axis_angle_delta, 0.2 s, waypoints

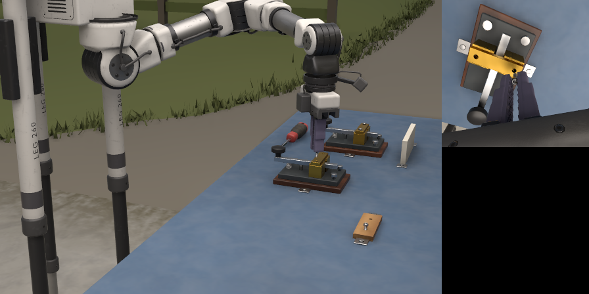R 714 84 945, 0 0 -100, 66 -75 0, 8. Base. Camera 1183 -1183 1375, -46 83 -31, 87 49 0

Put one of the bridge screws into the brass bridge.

position: 0.0 0.1 -0.6; gripper: 0.0
base: 0.0 0.0 0.0
